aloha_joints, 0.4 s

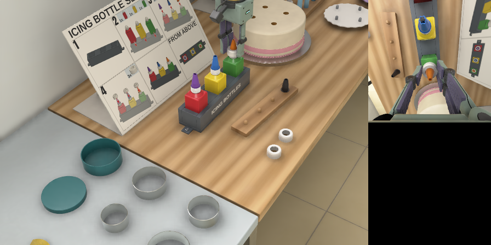R joints 38 111 -87 95 111 -91 155, 734 105 131, 0 0 -100, 99 -14 0, 32. Torso joints 609. Base. Camera 176 1087 869, 45 -60 -66, -82 -56 -5
[0.666, 1.929, -1.515, 1.653, 1.933, -1.594, 2.710, 0.27, 0.609, 0.000, 0.000, 0.000]

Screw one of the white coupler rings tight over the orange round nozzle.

[0.667, 1.927, -1.514, 1.654, 1.931, -1.595, 2.703, 0.36, 0.609, 0.000, 0.000, 0.000]
